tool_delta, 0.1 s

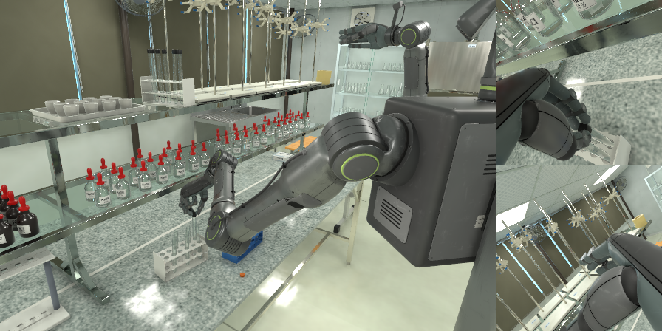R 354 -67 1259, -93 24 29, 23 -25 94, 114, tips 18 -13 147, 25 124 148, 5 125 149, -15 125 145, -33 123 122. L -196 581 1090, -2 100 4, 100 2 0, 8, tips 18 -43 147, 28 -68 149, 8 -69 149, -12 -51 67, -26 -50 61. Camera 793, 1 33 94, 100 -2 0

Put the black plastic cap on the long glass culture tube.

R500500500500500500500 L499501505503499460492t502485495i498508497m500506498r500500500l500500500
